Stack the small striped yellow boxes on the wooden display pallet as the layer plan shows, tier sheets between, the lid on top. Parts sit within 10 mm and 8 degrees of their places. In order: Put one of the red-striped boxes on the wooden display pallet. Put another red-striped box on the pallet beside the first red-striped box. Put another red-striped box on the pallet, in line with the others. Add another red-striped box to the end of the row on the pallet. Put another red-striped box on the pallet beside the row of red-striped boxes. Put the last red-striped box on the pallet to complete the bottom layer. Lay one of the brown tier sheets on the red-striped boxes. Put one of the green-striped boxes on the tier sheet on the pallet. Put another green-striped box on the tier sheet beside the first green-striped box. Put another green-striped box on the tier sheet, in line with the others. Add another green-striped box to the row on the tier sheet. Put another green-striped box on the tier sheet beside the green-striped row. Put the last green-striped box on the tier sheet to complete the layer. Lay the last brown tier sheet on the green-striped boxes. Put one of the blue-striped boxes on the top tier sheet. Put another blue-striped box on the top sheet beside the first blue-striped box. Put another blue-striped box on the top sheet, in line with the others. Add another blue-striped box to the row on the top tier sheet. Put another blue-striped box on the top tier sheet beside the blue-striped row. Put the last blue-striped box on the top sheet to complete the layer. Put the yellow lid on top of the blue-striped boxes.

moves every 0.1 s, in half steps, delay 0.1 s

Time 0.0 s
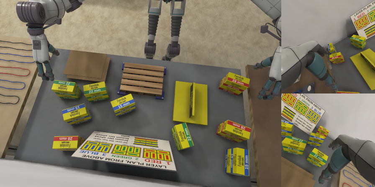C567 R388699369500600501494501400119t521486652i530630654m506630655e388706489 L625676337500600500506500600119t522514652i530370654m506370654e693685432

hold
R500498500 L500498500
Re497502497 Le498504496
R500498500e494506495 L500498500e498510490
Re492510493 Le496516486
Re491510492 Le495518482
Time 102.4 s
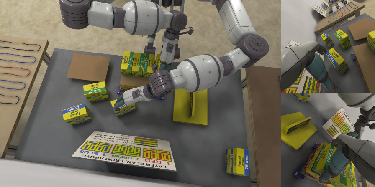C567 R523721383473596503488500401119t521488652i530633651m507624655e430640398 L488718326500600500598500522119t522523647i530361648m506361650e618671372

hold
hold
hold
R500502500t498513503i500481505m499488501
Rt499505501i500494502m500496500
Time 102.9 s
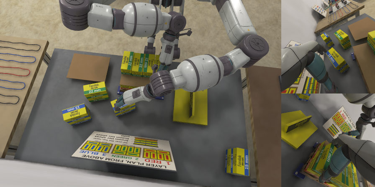C567 R523723383473596503488500401119t521488652i530633651m507624655e430641398 L489718326500600500598500522119t522523647i530361648m506361650e618671372

R500502500t500501500i500501500m500501500
Rt501502501
Rt500500501i500499500m500500501
Ri500498500m500501500
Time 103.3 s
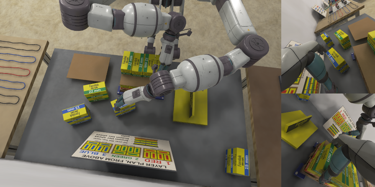C567 R523723383473596503488500401119t521483650i530637650m507627654e430641398 L489718326500600500598500522119t522523647i530361648m506361650e618671372

Rt501503501i500501499m500502500
R498500499t501501500i500506496m500507498
R500490497t501495497i500510492m499512495e502484504
R498474496t501492495i499510492m499510495
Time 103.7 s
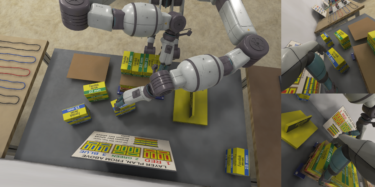C567 R523723383473596504488500401119t521482650i530640647m507632653e430640398 L489718326500600500598500522119t522523647i530361648m506361650e618671372

R494448498t500495496i500505496m499505497
R487432499503504500500t500499499i500500501
R472432502504510498500
R454444504508516497500i500497503e457474542
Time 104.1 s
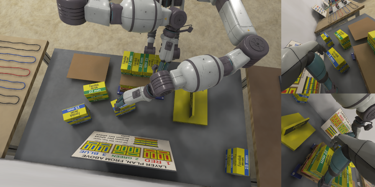C567 R521712383473596505486501401119t522476646i530647643m506640649e425634403 L489718326500600500598500522119t522523647i530361648m506361650e618672372

R432460504510524495500i500497502
R417474507512530492500t500501500i500497502
R403486508514534491500i500497502e417518571
R397492508514536491500i500497502e413522578
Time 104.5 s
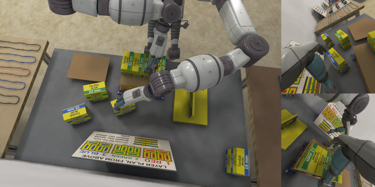C567 R510705384478597514472508404119t522477647i530643645m506640649e415634412 L489718326500600500598500522119t522523647i530361648m506361650e618671372

R394494508514536491500i500497502e413530584 L493500502
R393498510515536489500i500497502e419532589 L486500507
R393502510513536488500e422534594 L473500513
R393508510512536486500e428540597 L457500518
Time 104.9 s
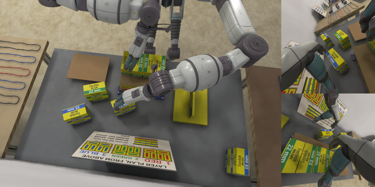C567 R486703387494595529447522418119t522477646i530639648m506640649e393641435 L487718327500600500598500522119t522523647i530361648m506361650e616671372

R393516513512536486500e433550598 L439500527
R392522511509536487500e441550600 L428500533
R392528511509534487500e446548604 L422500538
R393530513508534485500e454550604 L419500538
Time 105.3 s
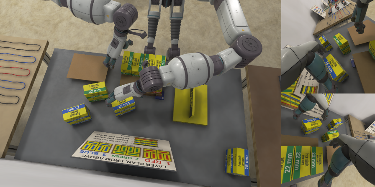C567 R465707390512593535431534436119t522477646i530639648m506640649e380651456 L474718332500600501598500522119t522523647i530361648m506361650e605670370

R392532514506534484500e463548606 L416498538
R392534514506534484500 L416502538
R396534515505534486500 L418502539e429492502
R403530513505532486500 L416500538499500502500e427486505
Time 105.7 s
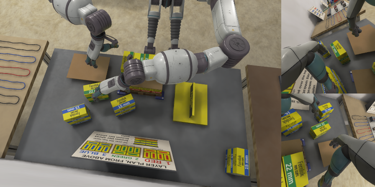C567 R444713393532588535423545456119t522477646i530639648m506640649e373661477 L457718340500600501598499522119t522523647i530361648m506361650e590669370

R419526511502526489500 L419502538
R435522510501520490500 L424504535
R458514506500514494500 L437502530
R473508503500510497500 L450502523
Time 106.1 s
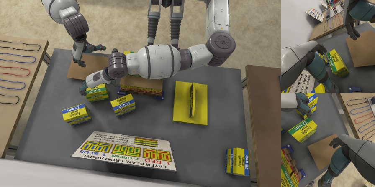C567 R430718395544584530421553470119t522477646i530639648m506640649e372665488 L442719347500600500598500522119t522523647i530361648m506361650e579668372

R489504501 L467502516e473494506
L481500507
L490500505
hold
